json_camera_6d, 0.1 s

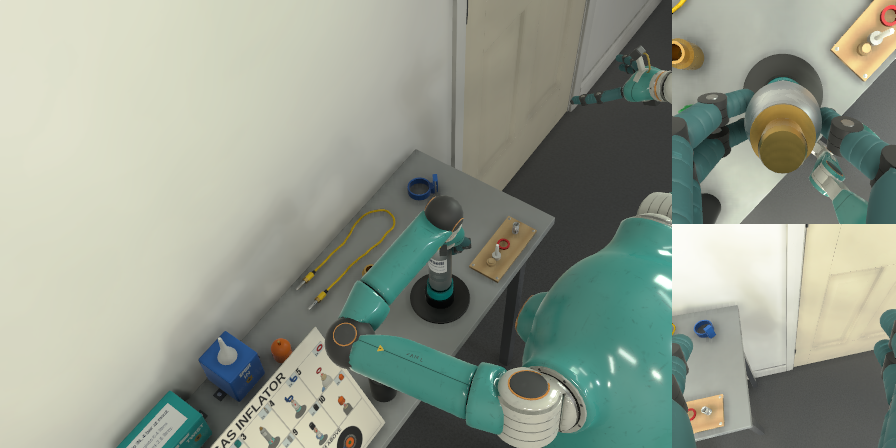R 563 -303 1712, -49 -21 84, 75 -59 29, 126, tips 0 -75 146, 12 74 147, -12 74 147. L 224 58 1734, 9 32 94, 100 -6 -8, 40, tips 0 29 145, 12 -27 147, -12 -28 147. Base. Camera 1637, -11 -60 -80
{"right": {"position": [0.563, -0.303, 1.712], "rotation": [-0.436, -0.779, -0.450, 0.752, -0.590, 0.294], "gripper": 0.126, "thumb": [0.000, -0.075, 0.146], "index": [0.012, 0.074, 0.147], "middle": [-0.012, 0.074, 0.147]}, "left": {"position": [0.224, 0.058, 1.734], "rotation": [-0.030, -0.944, 0.327, 0.995, -0.058, -0.076], "gripper": 0.040, "thumb": [0.000, 0.029, 0.145], "index": [0.012, -0.027, 0.147], "middle": [-0.012, -0.028, 0.147]}, "base": [0.000, 0.000, 0.000]}

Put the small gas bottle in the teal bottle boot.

{"right": {"position": [0.563, -0.303, 1.712], "rotation": [-0.436, -0.779, -0.450, 0.752, -0.590, 0.294], "gripper": 0.126, "thumb": [0.000, -0.075, 0.146], "index": [0.012, 0.074, 0.147], "middle": [-0.012, 0.074, 0.147]}, "left": {"position": [0.225, 0.060, 1.738], "rotation": [-0.030, -0.944, 0.327, 0.995, -0.058, -0.076], "gripper": 0.025, "thumb": [0.000, 0.011, 0.141], "index": [0.012, -0.014, 0.143], "middle": [-0.012, -0.015, 0.144]}, "base": [0.000, 0.000, 0.000]}
